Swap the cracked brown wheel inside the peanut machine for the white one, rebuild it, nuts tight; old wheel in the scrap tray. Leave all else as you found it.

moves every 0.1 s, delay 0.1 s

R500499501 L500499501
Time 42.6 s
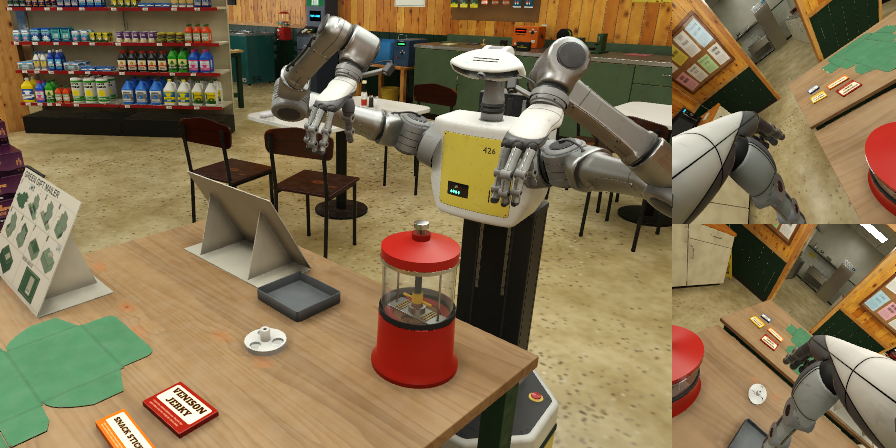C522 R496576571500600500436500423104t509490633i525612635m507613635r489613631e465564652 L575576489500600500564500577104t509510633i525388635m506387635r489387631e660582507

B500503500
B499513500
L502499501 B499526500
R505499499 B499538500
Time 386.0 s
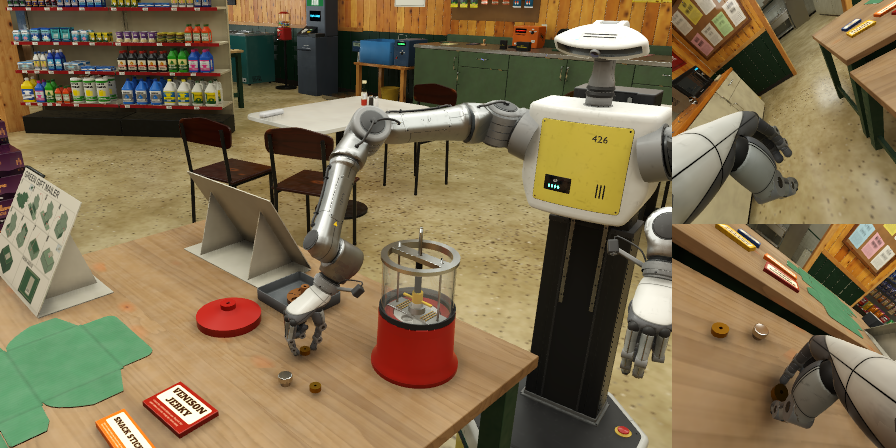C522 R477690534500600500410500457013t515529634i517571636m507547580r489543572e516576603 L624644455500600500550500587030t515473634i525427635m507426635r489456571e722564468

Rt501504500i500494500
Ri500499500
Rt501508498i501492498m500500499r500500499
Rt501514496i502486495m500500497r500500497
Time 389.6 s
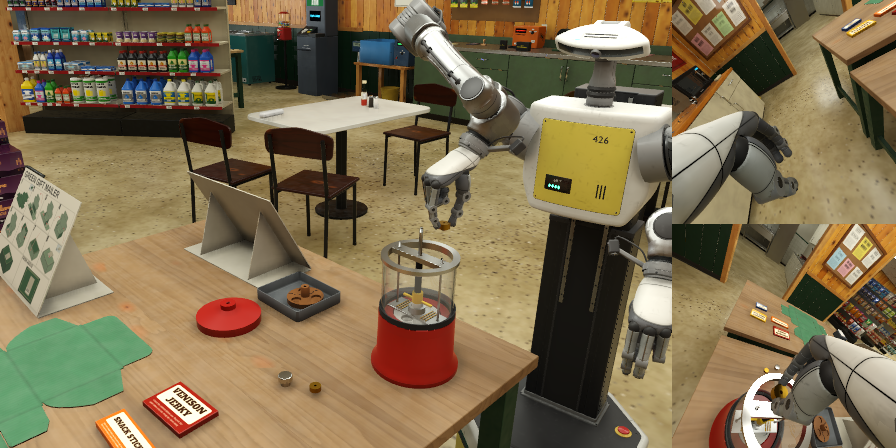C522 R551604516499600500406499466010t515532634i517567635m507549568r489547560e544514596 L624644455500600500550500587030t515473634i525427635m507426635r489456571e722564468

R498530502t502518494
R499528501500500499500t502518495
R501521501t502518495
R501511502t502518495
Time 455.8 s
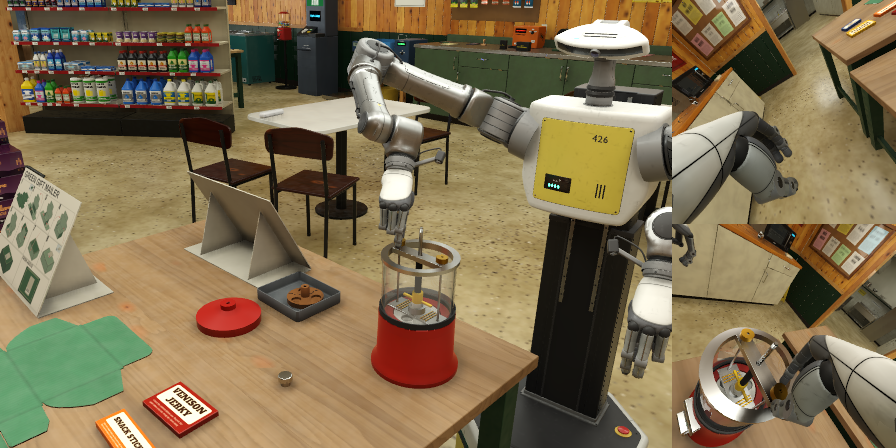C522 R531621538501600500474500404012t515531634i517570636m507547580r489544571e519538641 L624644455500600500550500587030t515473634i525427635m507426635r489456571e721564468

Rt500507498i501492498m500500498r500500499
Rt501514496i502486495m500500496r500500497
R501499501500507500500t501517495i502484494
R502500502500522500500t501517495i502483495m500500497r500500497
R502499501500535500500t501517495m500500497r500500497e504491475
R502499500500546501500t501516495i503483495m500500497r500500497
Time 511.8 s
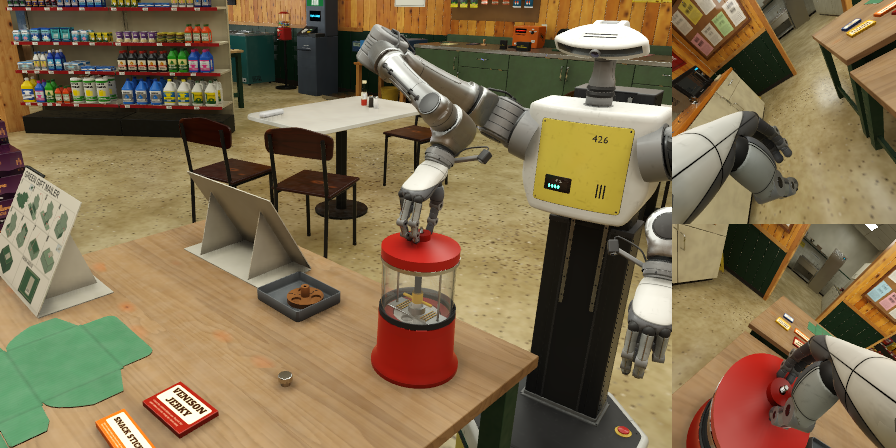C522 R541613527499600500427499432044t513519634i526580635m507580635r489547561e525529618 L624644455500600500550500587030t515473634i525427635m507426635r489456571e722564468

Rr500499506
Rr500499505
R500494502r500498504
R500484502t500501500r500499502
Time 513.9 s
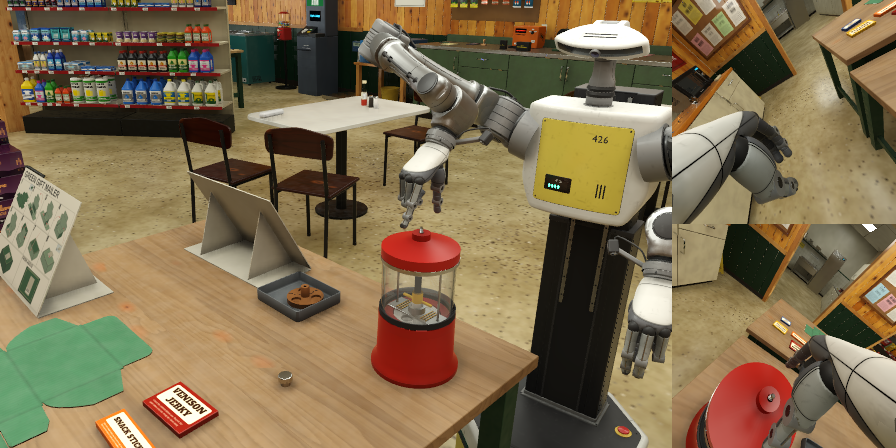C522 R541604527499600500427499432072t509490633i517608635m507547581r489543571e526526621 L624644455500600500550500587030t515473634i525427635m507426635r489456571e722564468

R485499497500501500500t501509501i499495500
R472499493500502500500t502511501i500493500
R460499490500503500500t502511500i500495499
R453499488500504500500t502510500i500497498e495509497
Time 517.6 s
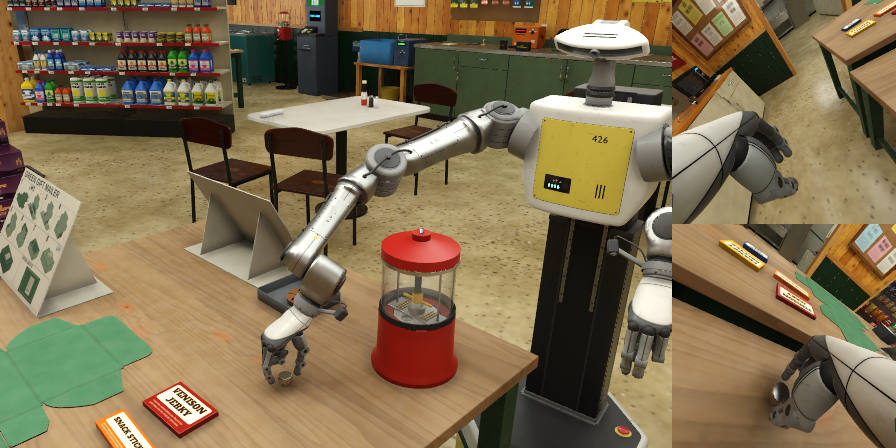C522 R468689506500600500410500457027t514521634i516581636m507547580r489543571e525597586 L624644455500600500550500587030t515473634i525427635m507426635r489456571e722564468

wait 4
R501498502
hold
hold
R502498501
hold
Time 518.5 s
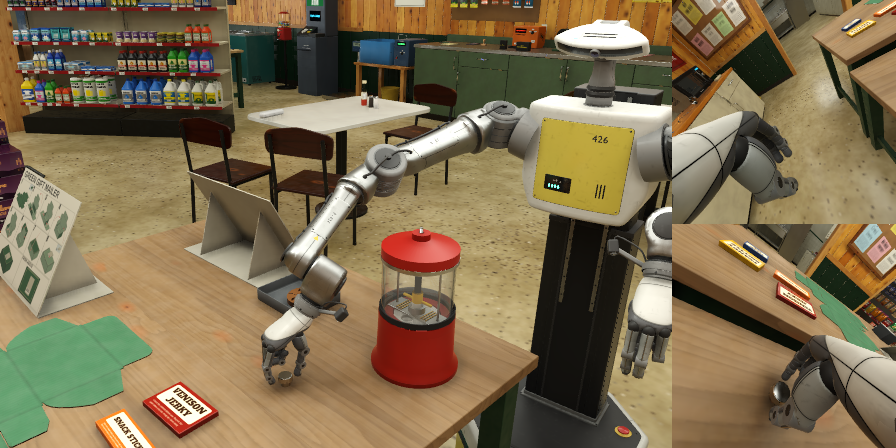C522 R468688506500600500410500457027t514521634i516581636m507547580r489543571e525596586 L624644455500600500550500587030t515473634i525427635m507426635r489456571e722564468

Rt500503500i500498500
Rt501506500i500495500
Rt501506500i500495500
Rt501505500i500494500
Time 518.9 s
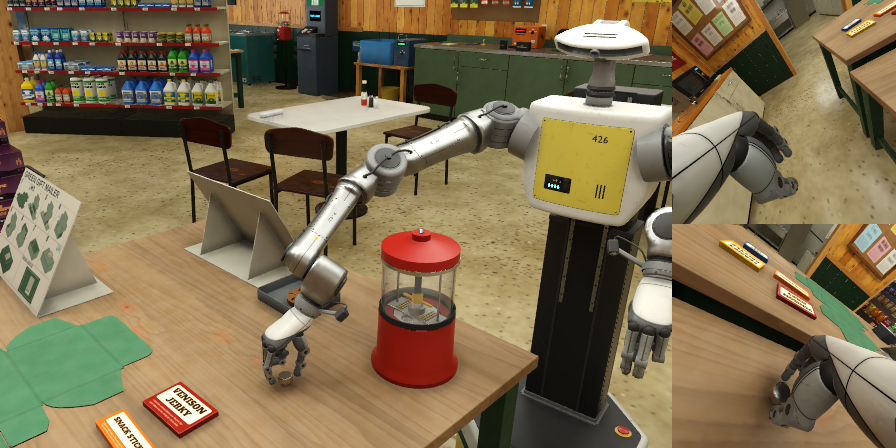C522 R468688506500600500410500457022t514525634i516578636m507547580r489543571e525596586 L624644455500600500550500587030t515473634i525427635m507426635r489456571e722564468

Rt501504500i500494500
Rt501504500i500494500
Rt501504500i500494500
Rt500503499i500495499m500500499
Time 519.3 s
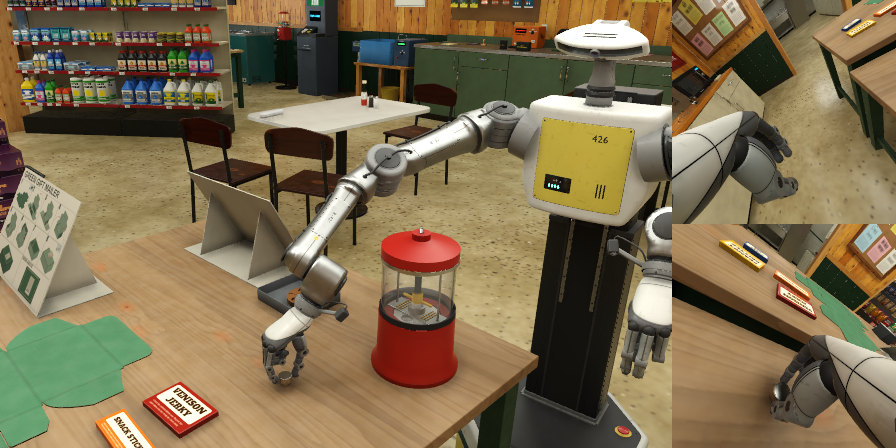C522 R468688506500600500410500457015t515529634i516573636m507547580r489543571e525596586 L624644455500600500550500587030t515473634i525427635m507426635r489456571e722564468

Rt501510497i502489496m500500497r500500497
Rt501517495i503482494m500500496
R501497502t502519494r500500497
R501490502t501519495i502483495m500500497r500500497
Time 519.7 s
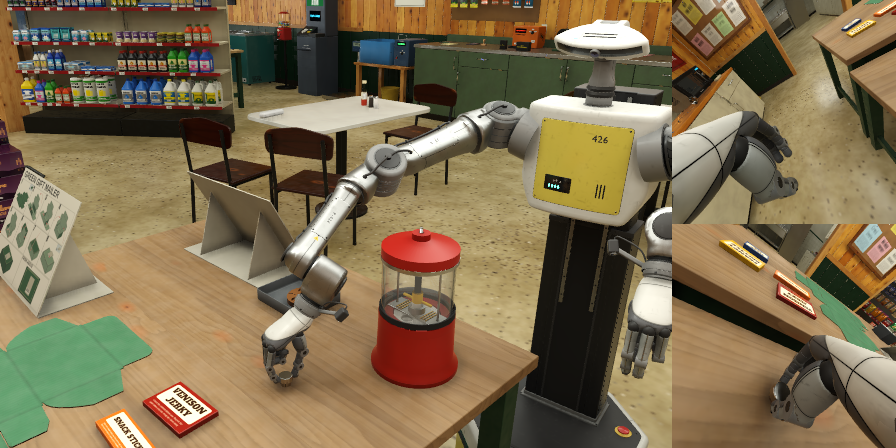C522 R468688506500600500410500457013t515529634i517570635m507547577r489543569e525596586 L624644455500600500550500587030t515473634i525427635m507426635r489456571e722564468

R501481502t501518495m500500497r500500497
R504468501t501518495m500500497r500500497
R508457503t501518495m500500497r500501497
R515451505500501500500t502518495m500500497r500501497
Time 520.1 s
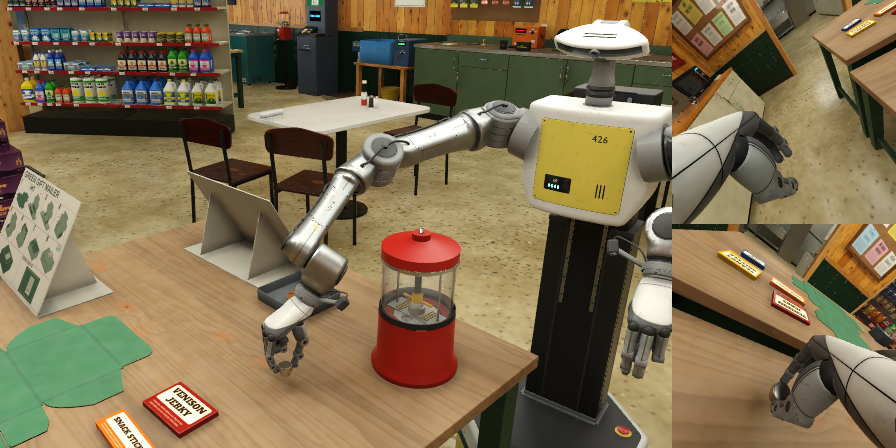C522 R469677506500600500410500457013t515529634i516571635m507547573r489544565e522586590 L624644455500600500550500587030t515473634i525427635m507426635r489456571e722564468

R521450508t501518495m500500497r500501497
R525449508500501499500t501518495m500500497r500501497e495455512
R526449508501501499500t501518495m500500497
R526450508501502499500t501518495m500501498r500501499
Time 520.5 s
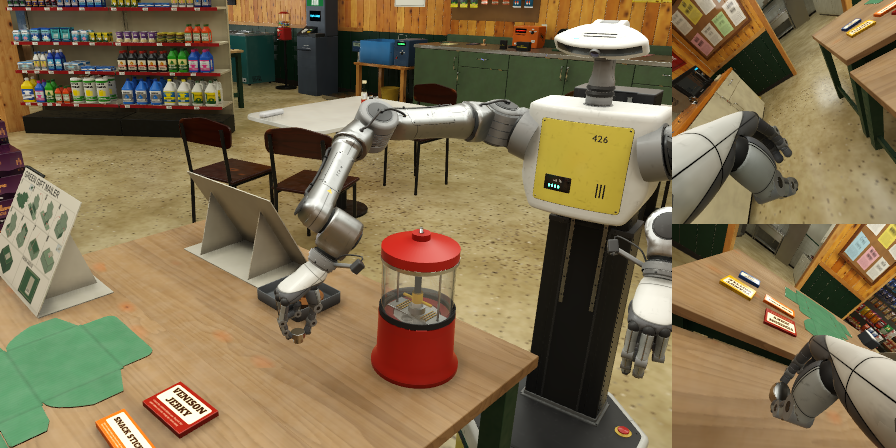C522 R478657509499600499409499458013t515529634i516571635m507547569r489545561e519566596 L624644455500600500550500587030t515473634i525427635m507426635r489456571e722563468

R527450509t501518495m500501498r500502499
R526450509501501499500t501518495
R526450508501501499500t501518495
R526450508t501518495
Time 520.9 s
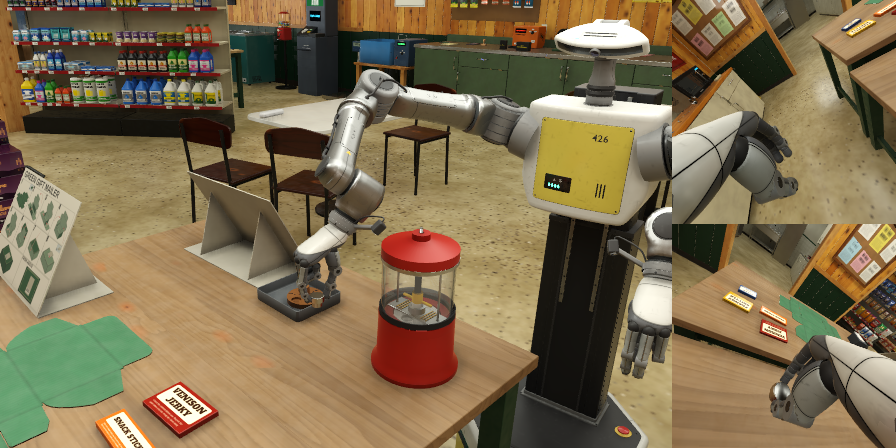C522 R488637512499600499408499460014t515529634i516571635m507548568r489547560e520551603 L624644455500600500550500587030t515473634i525427635m507426635r489456571e722564468

R526450508501501499500t501518495
R526450508501502499500t501518495
R526451508t501518495e510472508
R529453509t501518495
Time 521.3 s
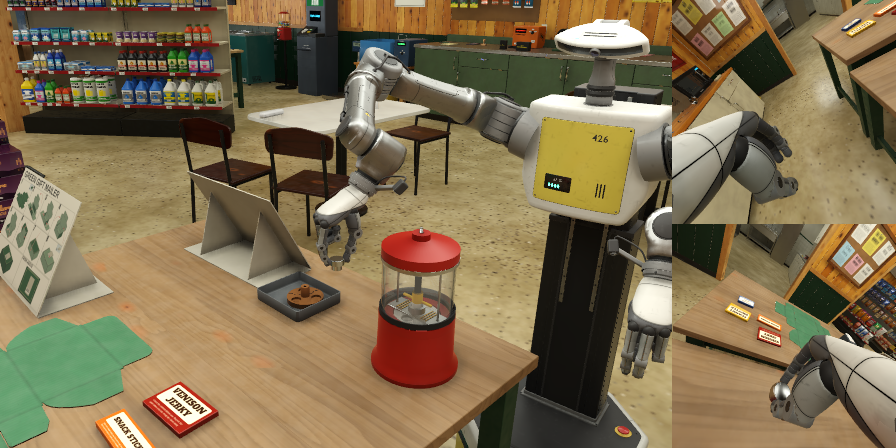C522 R497620515500600499408500462014t515529634i516571635m507548568r489547560e521541608 L624644455500600500550500587030t515473634i525427635m507426635r489456571e722564468

R534457510501501500500t501518495
R541465512t501518495
R547476514501502499500t501518495
R551488515t501518495
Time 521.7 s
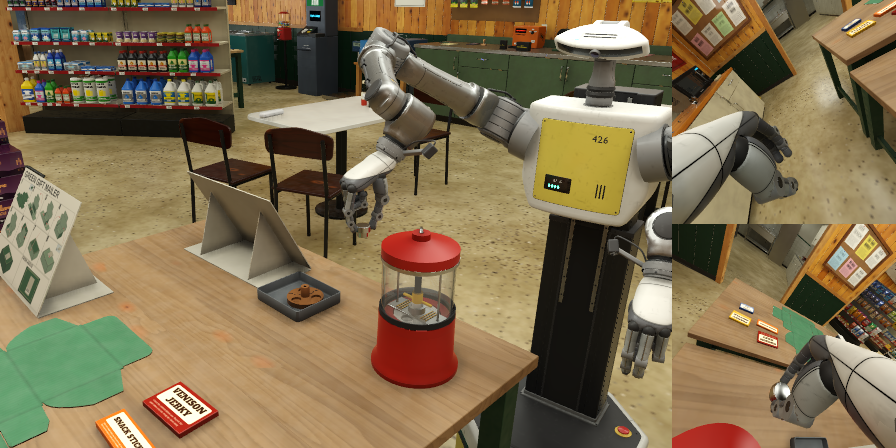C522 R514603520499600499407499463014t515529634i516571635m507548568r489547560e526528613 L624644455500600500550500587030t515473634i525427635m507426635r489456571e722564468

R552495516t501518495
R551498515501501500500t501518495e510486493
R547499514t501518495e511486491
R537499511501501499500t501518495
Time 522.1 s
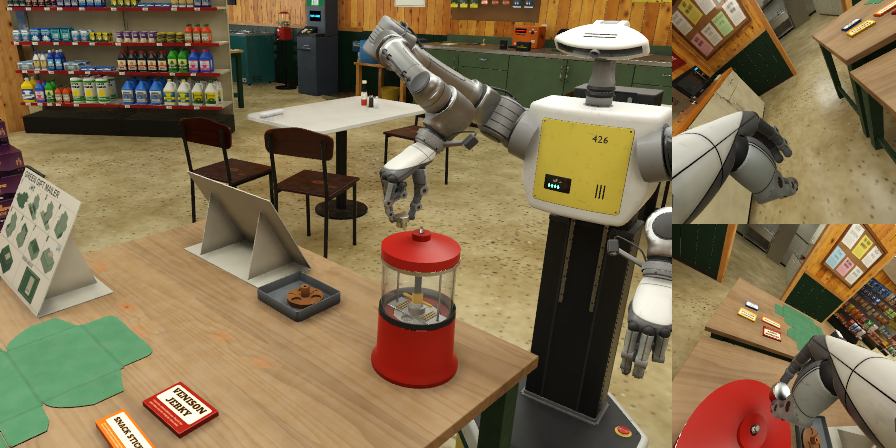C522 R535602525499600499406499465014t515529634i516571635m507548568r489547560e530522612 L624644455500600500550500587030t515473634i525427635m507426635r489456571e722564468

R525499508t501518495
R512500505t501518495
R504500503t500518495
Rt500518495
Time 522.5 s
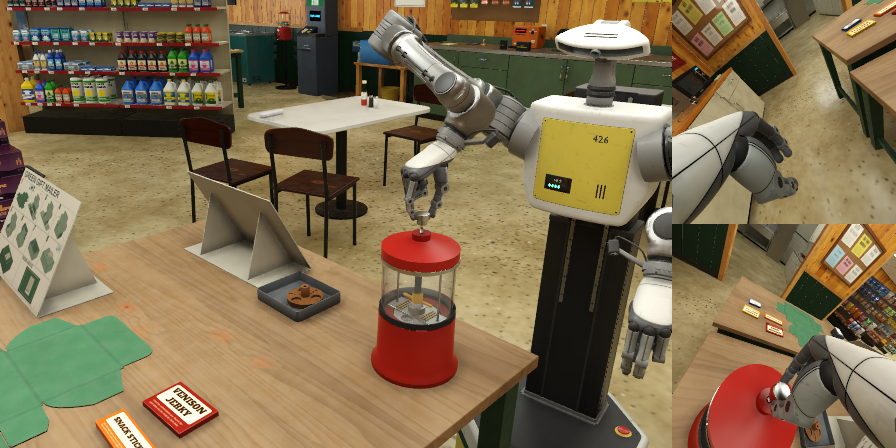C522 R541602527500600500406500465014t515529634i516571635m507548568r489547560e532521611 L624644455500600500550500587030t515473634i525427635m507426635r489456571e722564468

Rt500518495
Rt500518495
Rt500518495
R500499501t500518495
Rt500518495
Rt500518495
Rt500518495
Rt500518495
R500500501t500518495
Rt500518495
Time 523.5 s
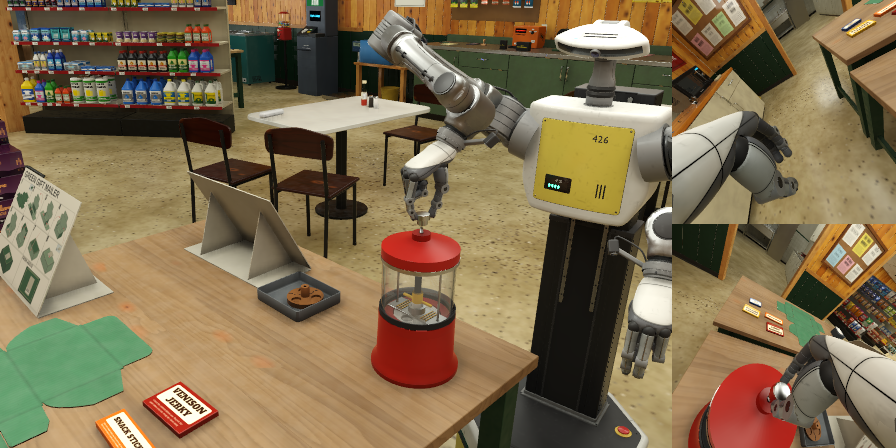C522 R541602527500600500406500465014t515529634i516571635m507548568r489547560e532521611 L624644455500600500550500587030t515473634i525427635m507426635r489456571e722564468

Rt500518495
Rt500518495
Rt500518495
R500500502t500518495
R499502502499500499500t500518495
R499504502t500518495
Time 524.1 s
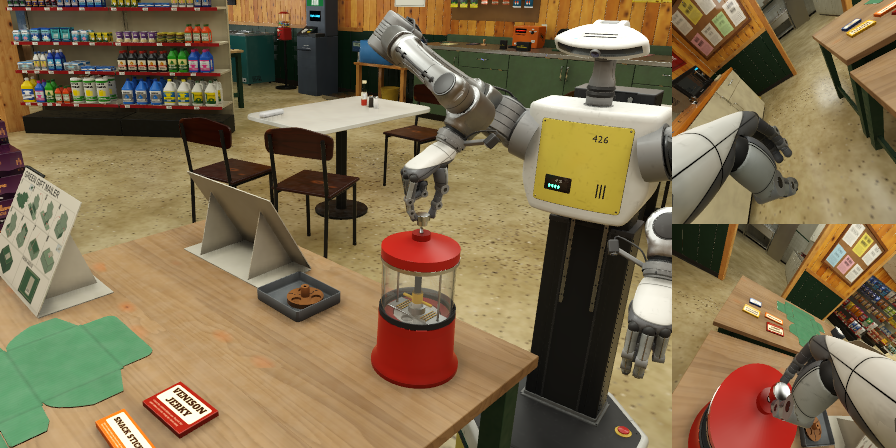C522 R541603527500600500406500465014t515529634i516571635m507548568r489547560e531521611 L624644455500600500550500587030t515473634i525427635m507426635r489456571e722564468

R499504502t500518495
R500505502t500518495
R501505501t500518495
R501504501t500518495
